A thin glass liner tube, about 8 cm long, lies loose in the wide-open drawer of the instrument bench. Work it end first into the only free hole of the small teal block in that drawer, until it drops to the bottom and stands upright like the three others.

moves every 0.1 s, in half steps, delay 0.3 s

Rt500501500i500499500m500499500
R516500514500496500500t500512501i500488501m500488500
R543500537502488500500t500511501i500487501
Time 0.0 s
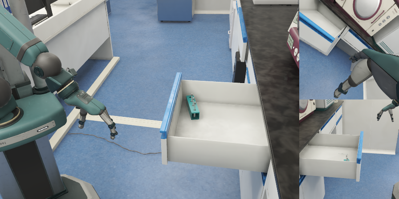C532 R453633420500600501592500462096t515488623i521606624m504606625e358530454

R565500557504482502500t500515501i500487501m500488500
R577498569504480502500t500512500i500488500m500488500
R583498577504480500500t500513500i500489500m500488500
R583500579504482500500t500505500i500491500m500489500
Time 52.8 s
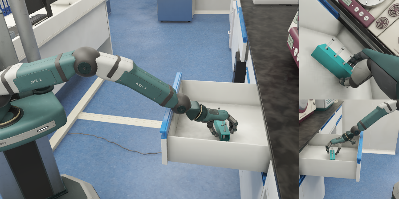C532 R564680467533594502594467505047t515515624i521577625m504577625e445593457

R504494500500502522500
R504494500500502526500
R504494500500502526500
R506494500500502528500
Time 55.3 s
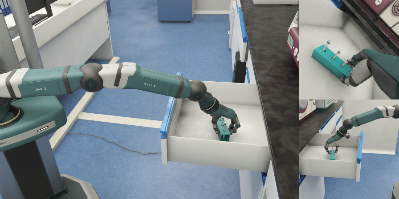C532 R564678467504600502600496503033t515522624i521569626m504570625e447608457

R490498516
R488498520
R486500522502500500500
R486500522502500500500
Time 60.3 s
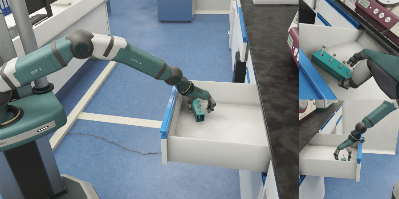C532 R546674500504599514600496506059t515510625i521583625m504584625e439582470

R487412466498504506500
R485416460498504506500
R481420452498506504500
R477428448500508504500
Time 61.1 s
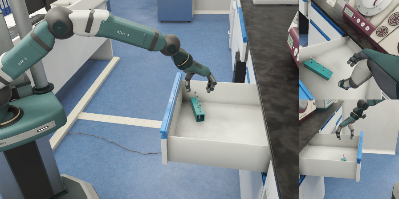C532 R541640487500599513600500499060t515509625i521584625m504584625e428562463

R500500498500500502500
hold
R498500500500500500500
hold
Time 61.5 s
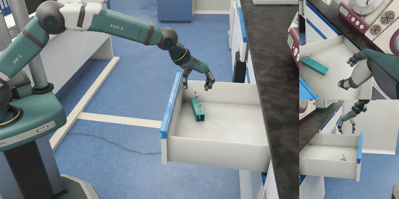C532 R538634481498599513600503496060t515509625i521584625m504584625e425558460

R500500500
hold
hold
hold
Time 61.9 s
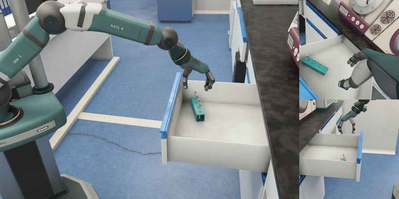C532 R538634481498599513600503496060t515509625i521584625m504584625e425558460

hold
hold
hold
hold
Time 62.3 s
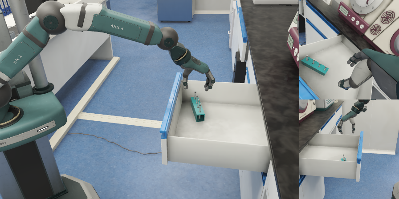C532 R538634481498599513600503496060t515509625i521584625m504584625e425558460

hold
hold
hold
hold
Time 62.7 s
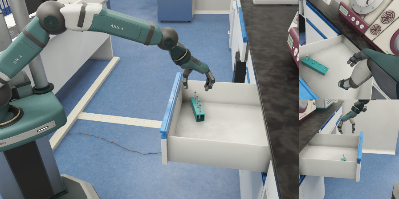C532 R538634481498599513600503496060t515509625i521584625m504584625e425558460

done
